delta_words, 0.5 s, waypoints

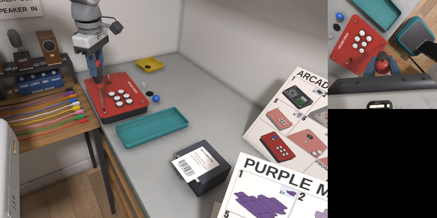R -193 324 576, 0 100 1, -27 1 -96, 31. Base. Camera 554, 4 63 77, 100 -6 0

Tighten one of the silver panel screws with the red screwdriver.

R down 7 cw 30 close 9 B500500500
